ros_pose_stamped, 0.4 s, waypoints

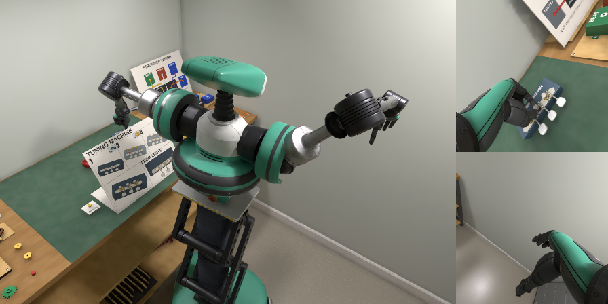R 391 -450 418, 0 0 -100, 100 0 0, 96, tips 15 -12 123, 21 106 124, 4 106 125, -13 107 122, -28 104 102. L 242 762 58, -1 0 -100, -53 -85 0, 0, tips 14 -37 124, 16 -59 126, 6 -44 66, -10 -39 58, -21 -39 53. Base. Camera -763 -430 1092, 69 37 -62, 50 -86 5
right_pose: {position: {x: 0.3908, y: -0.4496, z: 0.4179}, orientation: {x: -0.707, y: -0.707, z: 0.001, w: 0.001}}
right_gripper: {position: 0.0960}
right_thumb: {thumb_x: 0.0149, thumb_y: -0.0120, thumb_z: 0.1231}
right_index: {index_x: 0.0211, index_y: 0.1056, index_z: 0.1242}
right_middle: {middle_x: 0.0039, middle_y: 0.1063, middle_z: 0.1253}
right_ring: {ring_x: -0.0125, ring_y: 0.1067, ring_z: 0.1216}
right_little: {little_x: -0.0282, little_y: 0.1044, little_z: 0.1022}
left_pose: {position: {x: 0.2424, y: 0.7617, z: 0.0583}, orientation: {x: 0.962, y: -0.273, z: -0.006, w: 0.001}}
left_gripper: {position: 0.0000}
left_thumb: {thumb_x: 0.0138, thumb_y: -0.0371, thumb_z: 0.1237}
left_index: {index_x: 0.0165, index_y: -0.0587, index_z: 0.1260}
left_middle: {middle_x: 0.0064, middle_y: -0.0435, middle_z: 0.0655}
left_ring: {ring_x: -0.0099, ring_y: -0.0394, ring_z: 0.0581}
left_little: {little_x: -0.0210, little_y: -0.0392, little_z: 0.0528}
base: {forward: 0.0000, left: 0.0000, turn_left: 0.000}

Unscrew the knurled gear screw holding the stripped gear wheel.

right_pose: {position: {x: 0.3908, y: -0.4502, z: 0.4179}, orientation: {x: -0.707, y: -0.707, z: 0.001, w: 0.001}}
left_pose: {position: {x: 0.2440, y: 0.7597, z: 0.0580}, orientation: {x: 0.995, y: 0.096, z: -0.004, w: 0.002}}
left_thumb: {thumb_x: 0.0186, thumb_y: -0.0523, thumb_z: 0.1185}
left_index: {index_x: 0.0195, index_y: -0.0395, index_z: 0.1181}
left_middle: {middle_x: 0.0065, middle_y: -0.0446, middle_z: 0.0631}
left_ring: {ring_x: -0.0105, ring_y: -0.0422, ring_z: 0.0562}
left_little: {little_x: -0.0209, little_y: -0.0402, little_z: 0.0515}
base: {forward: 0.0000, left: -0.0001, turn_left: 0.000}
